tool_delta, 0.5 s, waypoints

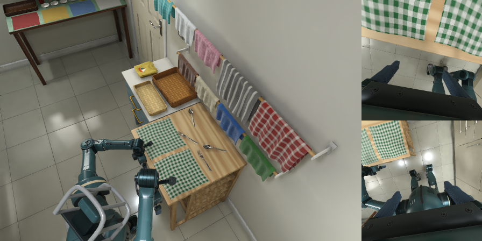R -82 988 327, 0 100 0, 48 0 -88, 110. L -205 1448 718, 0 100 0, 48 0 -88, 110. Base. Camera 1510, 3 81 59, 100 -3 0

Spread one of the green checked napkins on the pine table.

R499500499 L500500499 B547535500
